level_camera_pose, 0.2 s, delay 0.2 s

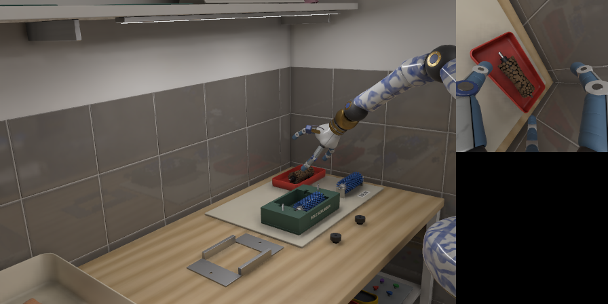R 265 469 1519, -52 71 48, 33 -36 88, 141, tips 0 -78 147, 66 38 147, -69 40 147. Base. Camera 586, -1 28 96, 100 4 0
R566617630448571548533464588141t500500500i500500500m500500500 B500500500

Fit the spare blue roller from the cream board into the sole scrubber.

R585615616452575545531467589138i501500500m502498500
